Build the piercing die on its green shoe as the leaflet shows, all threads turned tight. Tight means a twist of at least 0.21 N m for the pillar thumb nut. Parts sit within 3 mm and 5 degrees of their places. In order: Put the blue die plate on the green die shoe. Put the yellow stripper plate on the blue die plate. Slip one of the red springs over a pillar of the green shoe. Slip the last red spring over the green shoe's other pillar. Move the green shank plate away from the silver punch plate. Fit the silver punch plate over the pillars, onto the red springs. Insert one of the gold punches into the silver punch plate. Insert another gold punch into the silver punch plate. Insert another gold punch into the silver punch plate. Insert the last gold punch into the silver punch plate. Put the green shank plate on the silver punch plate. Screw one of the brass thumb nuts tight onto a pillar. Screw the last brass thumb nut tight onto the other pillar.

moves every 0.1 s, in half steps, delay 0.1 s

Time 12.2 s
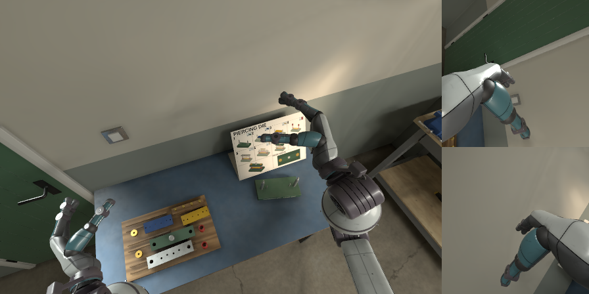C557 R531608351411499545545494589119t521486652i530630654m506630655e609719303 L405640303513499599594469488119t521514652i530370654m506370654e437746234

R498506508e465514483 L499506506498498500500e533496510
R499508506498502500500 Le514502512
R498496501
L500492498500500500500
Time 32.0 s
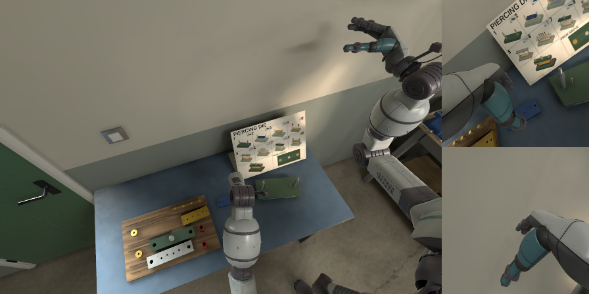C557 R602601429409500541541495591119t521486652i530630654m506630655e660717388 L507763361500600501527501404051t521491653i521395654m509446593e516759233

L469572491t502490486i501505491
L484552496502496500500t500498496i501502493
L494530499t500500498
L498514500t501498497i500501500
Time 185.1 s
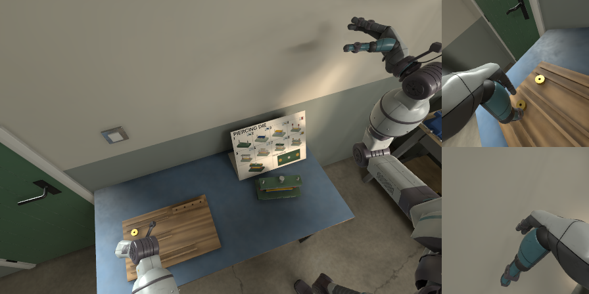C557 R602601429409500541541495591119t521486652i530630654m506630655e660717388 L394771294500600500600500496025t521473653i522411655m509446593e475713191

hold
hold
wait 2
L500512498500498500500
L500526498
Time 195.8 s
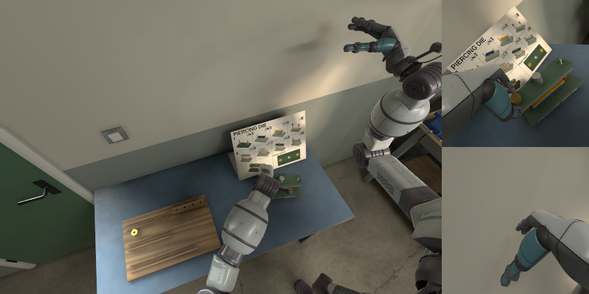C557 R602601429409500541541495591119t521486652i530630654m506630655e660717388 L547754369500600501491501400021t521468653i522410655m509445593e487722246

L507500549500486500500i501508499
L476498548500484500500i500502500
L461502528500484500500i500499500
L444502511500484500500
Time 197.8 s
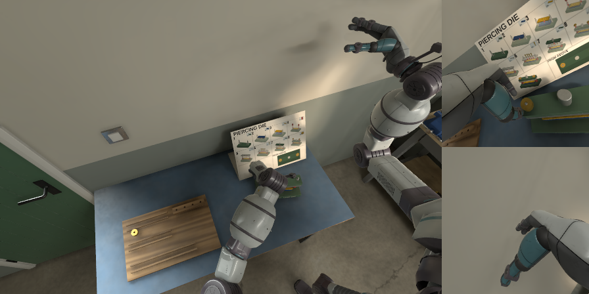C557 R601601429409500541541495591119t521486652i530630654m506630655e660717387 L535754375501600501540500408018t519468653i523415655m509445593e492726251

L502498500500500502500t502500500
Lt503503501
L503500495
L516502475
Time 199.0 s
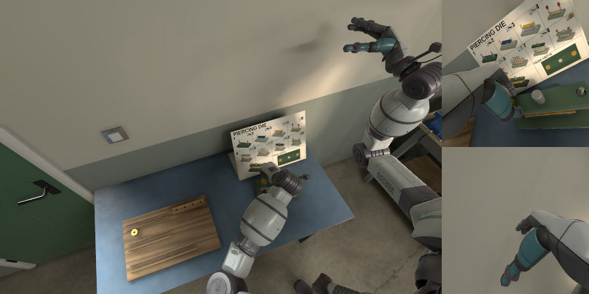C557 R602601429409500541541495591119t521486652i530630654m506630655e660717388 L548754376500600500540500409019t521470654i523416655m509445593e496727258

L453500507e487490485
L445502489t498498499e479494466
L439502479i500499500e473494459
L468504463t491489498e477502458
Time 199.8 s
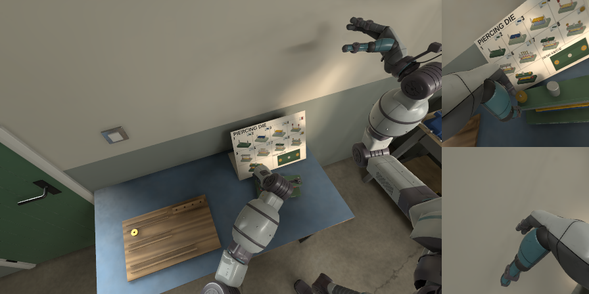C557 R601601429409500541541495591119t521486652i530630654m506630655e660717388 L542754369500600501541501409018t520467653i522411655m509445593e493728250

L556502522t502502501
L525502535i501508499
L483500545i501506499e506484528
L458498531i500501500
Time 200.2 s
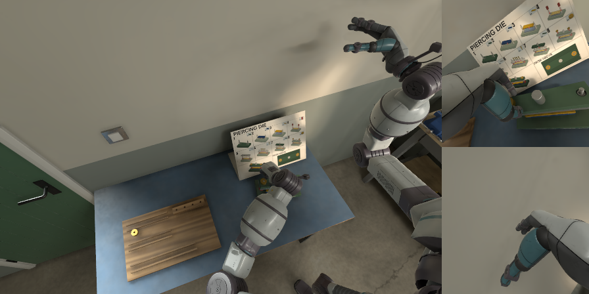C557 R602601429409500541541495591119t521486652i530630654m506630655e660717388 L548754376500600500540500409018t521469653i523415655m509445593e497728258

L453500507
L445502489t498498499
L439502479t492495499
L466504463t490489498
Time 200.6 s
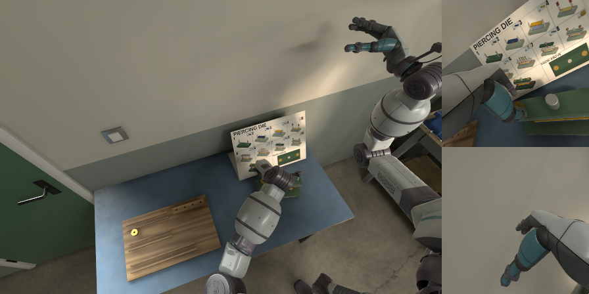C557 R603601429409500541541495591119t521486652i530630654m506630655e660717387 L539753375500600500540500409028t525479654i523415655m509445593e493726253

L507504454t492486498
L538504468t499495499e502508492
L549500493t502501500
L554498513
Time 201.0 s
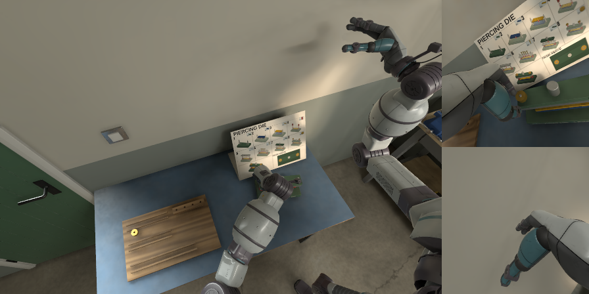C557 R601601429409500541541495591119t521486652i530630654m506630655e660717388 L542754369500600501541501409018t520467653i522411655m509445593e493727250

L556500522
L525502535i501508499
L485500546
L458500531i500501500e492484506
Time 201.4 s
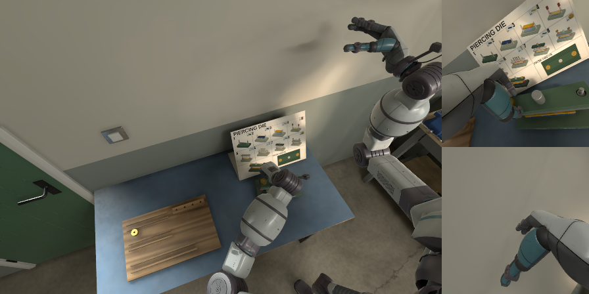C557 R602601429409500541541495591119t521486652i530630654m506630655e660717388 L548754376500600500540500409018t521469653i523415655m509445593e497728258

L453500507e481486485
L443500488i500499500
L439502479t492496500
L466504463t490490499
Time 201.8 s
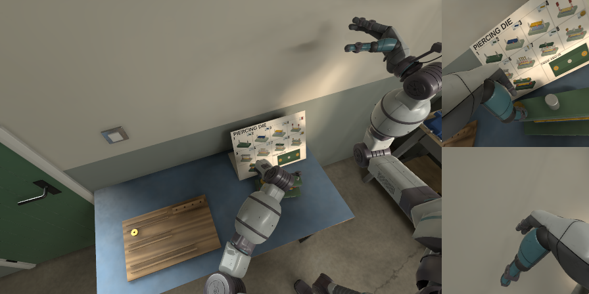C557 R603601429409500541541495591119t521486652i530630654m506630655e660717387 L539753375500600500540500409028t526479654i523415655m509445593e493726253

L507506454t492487498
L538504468t499495499
L547500493t501500500
L555500511e520502536
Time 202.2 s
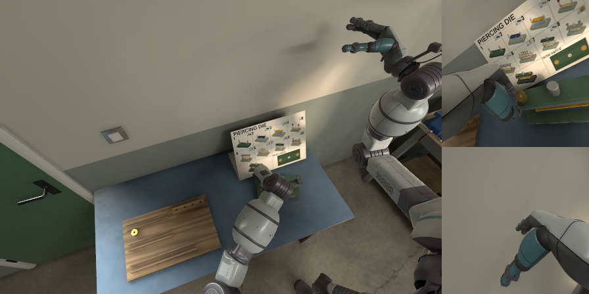C557 R601601429409500541541495591119t521486652i530630654m506630655e660717388 L542754369500600501541501409019t520467653i522411655m509445593e493728250

L557502520e523500542
L525502535t501501500i501508499
L483500547t501501500i501506499
L457498533i500501500
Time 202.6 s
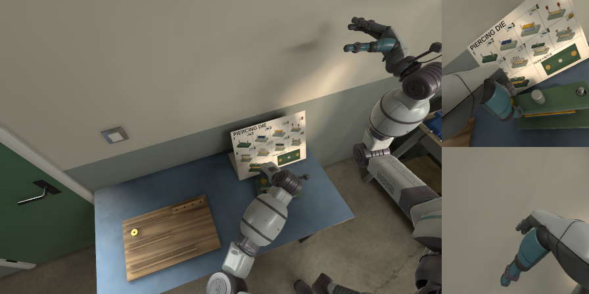C557 R602601429409500541541495591119t521486652i530630654m506630655e660717388 L548754376500600500540500409018t521469653i523415654m509445593e497727258

L453500507
L446500487
L436502483t493495499
L449504488t490489499
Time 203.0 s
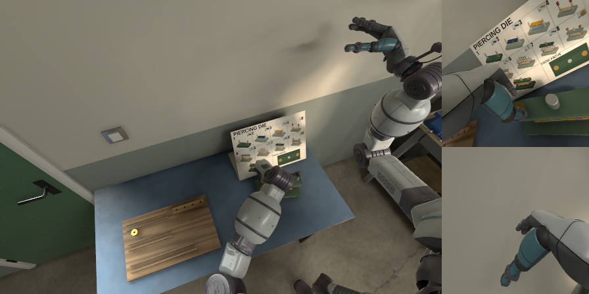C557 R603601429409500541541495591119t521486652i530630654m506630655e660717387 L539753375500600500540500409029t526479654i523415655m509445593e493726253

L474506498t492486498
Lt498494499
Lt502500500
Lt503503501
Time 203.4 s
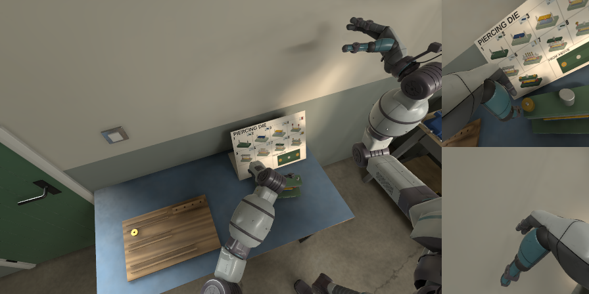C557 R601602430409500541541495591119t521486652i530630654m506630655e660717388 L536754375500600500540500408016t519466653i523415655m509445593e492726252

L500498498
L499500498
hold
hold
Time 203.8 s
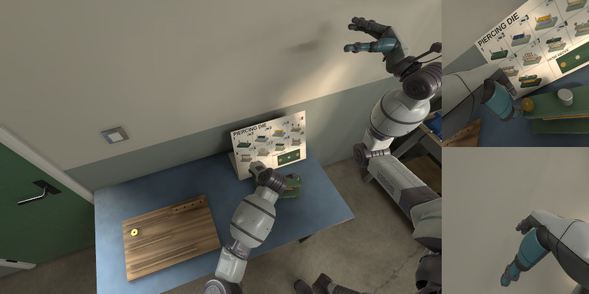C557 R601601429409500541541495591119t521486652i530630654m506630655e660717388 L536754375500600500540500408019t521469654i523415655m509445593e492726251

hold
hold
hold
L516500475e495500488
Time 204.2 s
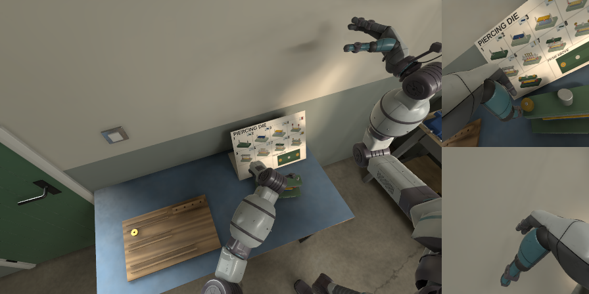C557 R602601429409500541541495591119t521486652i530630654m506630655e660717388 L536754375500600500540500408019t521469654i523415655m509445593e492726251

L533500455e494506480
L543500465e504510493
L545500492e515508516
L553500513e523506534
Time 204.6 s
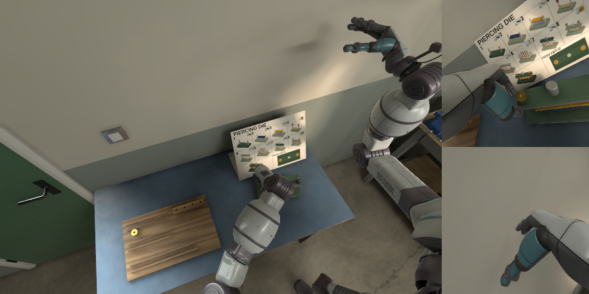C557 R601601429409500541541495591119t521486652i530630654m506630655e660717387 L542754369500600501541501409021t521469654i522410655m509445593e493728250

L558502522i501506499e527508543
L529504536i501509499e519500540
L487502546i501508499
L458498531i500501500
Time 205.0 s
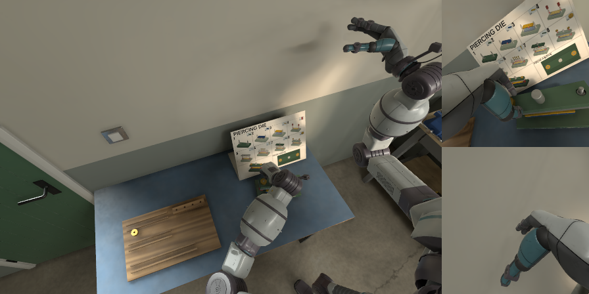C557 R602601429409500541541495591119t521486652i530630654m506630655e660717388 L548754376500600500540500409019t521470654i523416655m509445593e496727257

L451500507i500499500
L445502489
L441502480t493495499
L468504463t492489498
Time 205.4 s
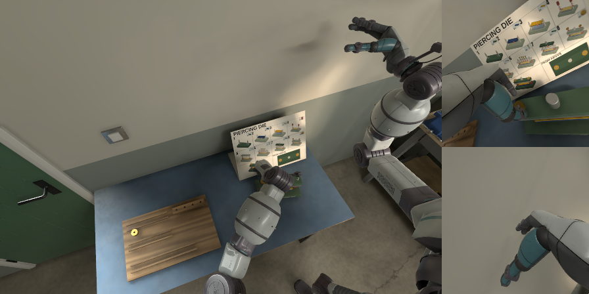C557 R602601429409500541541495591119t521486652i530630654m506630655e660717388 L539753375500600500540500409027t524477655i523415655m509445593e493726253

L509504455t494488497e489506467
L540502470t499497499e502508492
L549498493t501501500e512504517
L555502511
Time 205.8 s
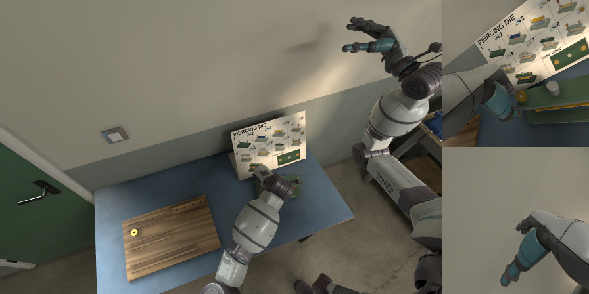C557 R601601429409500541541495591119t521486652i530630654m506630655e660717388 L543754369500600501541501409019t520467652i522411655m509445593e493728250

L557502520
L525504535i501508499
L485502546i501507499
L457500533i500501500
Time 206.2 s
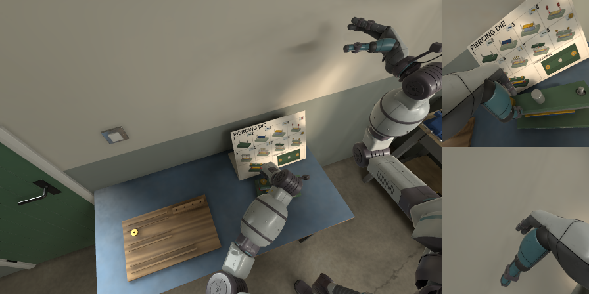C557 R602601429409500541541495591119t521486652i530630654m506630655e660717388 L548754376500600500540500409018t521469653i523415654m509445593e497728257

L453500507e483488486
L443500488t499499500e473488469
L439502479t494495499e473492459
L467504465t493490499e479502458
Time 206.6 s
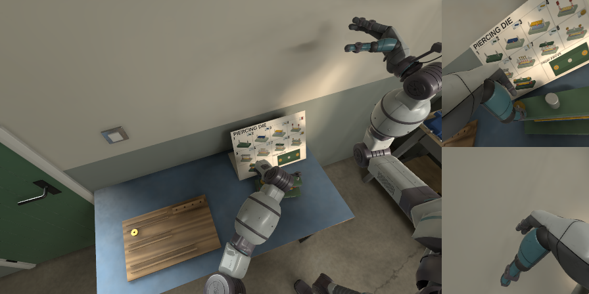C557 R603601429409500541541495591119t521486652i530630654m506630655e660717387 L539754375500600500540500409026t524477654i523415655m509445593e493726253

L511504455t495489499e491510467
L540502469t499497500e504512491
L547498493t501500500e513508515
L555500511t502502500e523506534
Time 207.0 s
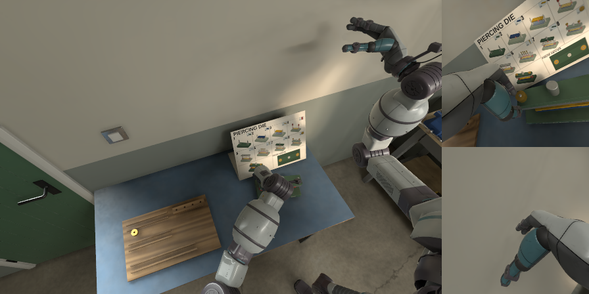C557 R601601429409500541541495591119t521486652i530630654m506630655e660717388 L542754369500600501541501409019t520468653i522411655m509445593e493728250

L557504520e527508541
L527502535i501509499e521500540
L485500546i501507499e510490529
L457498533i500501500e494486507
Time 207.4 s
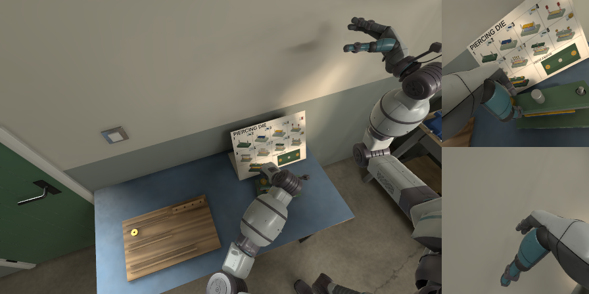C557 R602601429409500541541495591119t521486652i530630654m506630655e660717388 L548754376500600500540500409018t521469653i523416655m509445593e497728257

L451500507e485490484
L446502487e477494468
L438502483t493495499i500499500
L451504490t492491499
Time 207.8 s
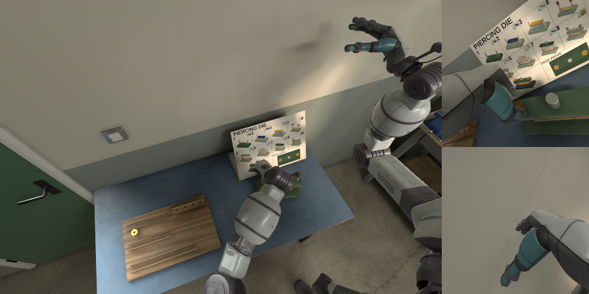C557 R603601429409500541541495591119t521486652i530630654m506630655e660717387 L539753375500600500540500409026t524477654i523415655m509445593e493726253

L476506498t494489499
Lt499496500
Lt502500500
Lt502502500
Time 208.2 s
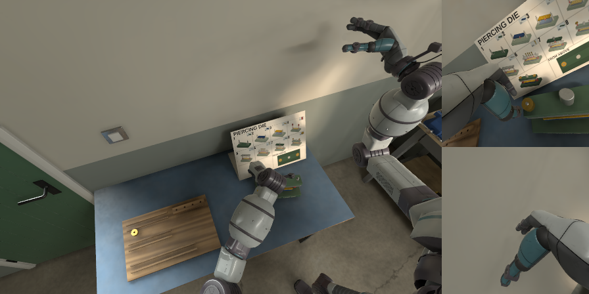C557 R601601430409500541541495591119t521486652i530630654m506630655e660717388 L536754375500600500540500408017t520467653i523415655m509445593e492726251

hold
L508502485
L523502464
L538502462
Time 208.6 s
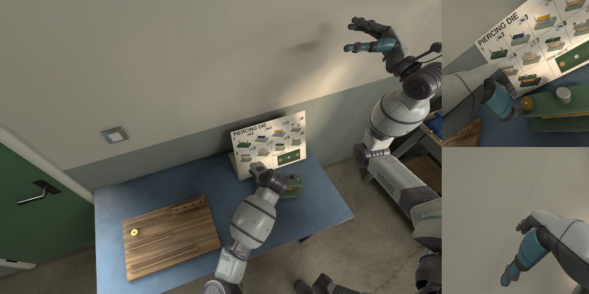C557 R601602429409500541541495591119t521486652i530630654m506630655e660717388 L538754371500600500540500408019t521469653i523415655m509445593e492727250

L546498480
L549500503
L558500516e523502541
L548504524i501507499
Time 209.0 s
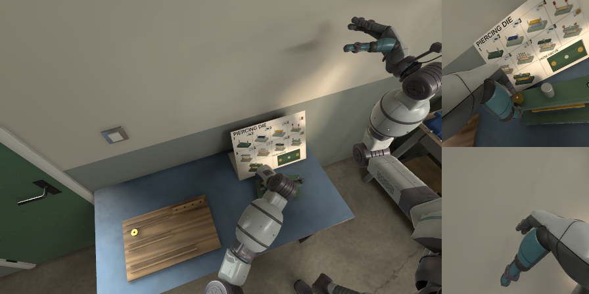C557 R601601429409500541541495591119t521486652i530630654m506630655e660717387 L547754370500600501541501409022t521469653i522408655m509445593e495729253

L516504528i501510499
L478500522i500504499
L462498503i500501500
L465500492i500498500
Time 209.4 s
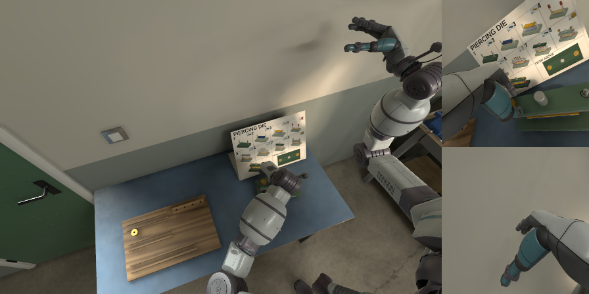C557 R602601429409500541541495591119t521486652i530630654m506630655e660717388 L546754374500600500540500408018t521469653i523417654m509445593e496728255

L480500491
L493500496
hold
hold
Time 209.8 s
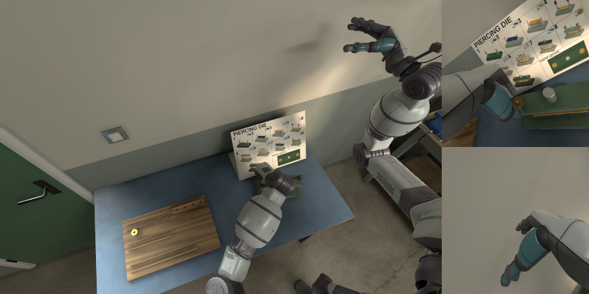C557 R602601429409500541541495591119t521486652i530630654m506630655e660717387 L543754373500600500540500408019t521469653i523415654m509445593e494728253

hold
hold
hold
hold
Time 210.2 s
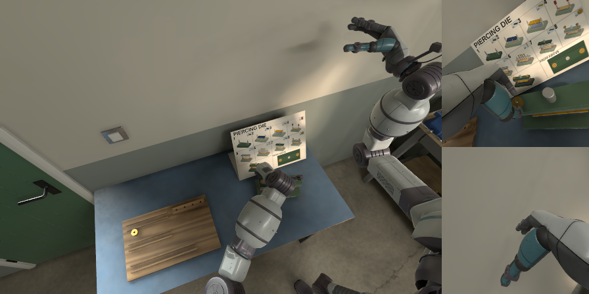C557 R602601429409500541541495591119t521486652i530630654m506630655e660717388 L543754373500600500540500408019t521469653i523415654m509445593e494728253

L500500502
L500502502
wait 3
L498500501
L494502501
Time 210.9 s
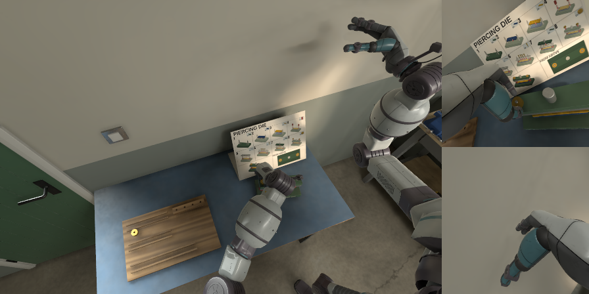C557 R602601429409500541541495591119t521486652i530630654m506630655e660717388 L543754373500600500540500408019t521470653i523415654m509445593e494728253

Li500503500
hold
L500500500t500499500i500503500
Li500503500
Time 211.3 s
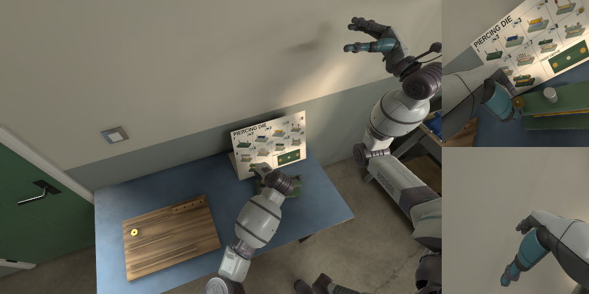C557 R602601429409500541541495591119t521486652i530630654m506630655e660717388 L542754373500600500540500408019t521470653i523417654m509445593e494728253

L500500500i500503501
Li500503501
Lt500496500i500501500
Lt501487498i502509497m500501498
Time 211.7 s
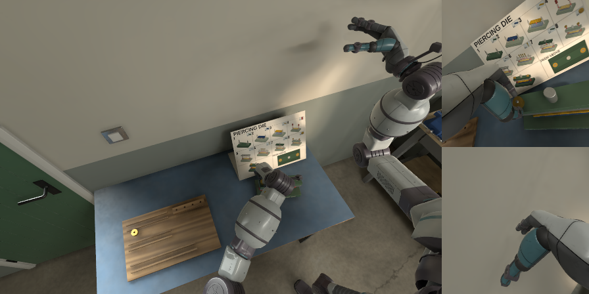C557 R602601429409500541541495591119t521486652i530630654m506630655e660717388 L542754373500600500540500408018t521470653i523420655m509445593e494728253

Lt502478494i503518493m500501496
Lt502477494i503519494
Lt502476493i503520493m500500496
Lt502473492i504523492m500500496
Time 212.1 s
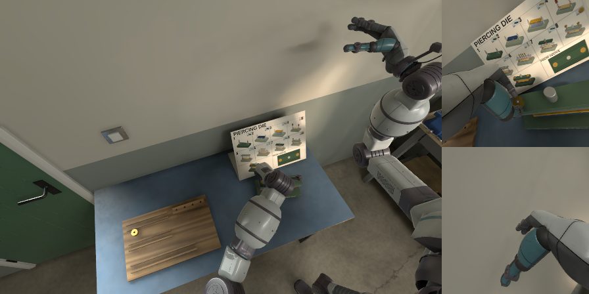C557 R602601429409500541541495591119t521486652i530630654m506630655e660717388 L542755373500600500540500409013t522467653i523422654m509446589e494728253

Lt502472491i504524491m500500496
Lt503472491m500500496
Lm500500496
L500500502500510500500
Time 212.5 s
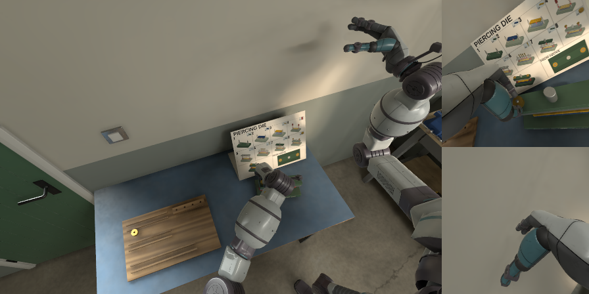C557 R602601429409500541541495591119t521486652i530630654m506630654e660717388 L542755373500600500540500409012t521467653i523422654m509446584e494728253

L500500502500522500500m500500496
L499500504500528500500e481482485
L499500504500528500500
L500500502500528500500m500498498
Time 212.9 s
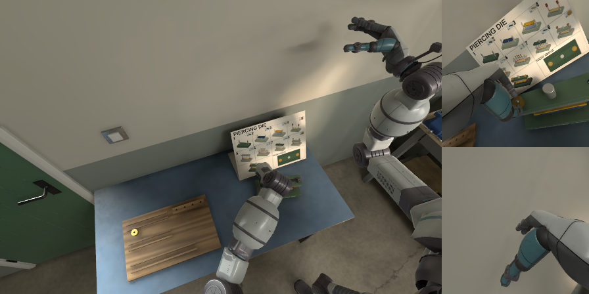C557 R602601429409500541541495591119t521486652i530630654m506630655e660717387 L542755373500600500527500404012t522467653i523422654m509446580e491725251

L500500502500530498500
L500500502500530498500
L500500502502528499500
L501500502502528500500
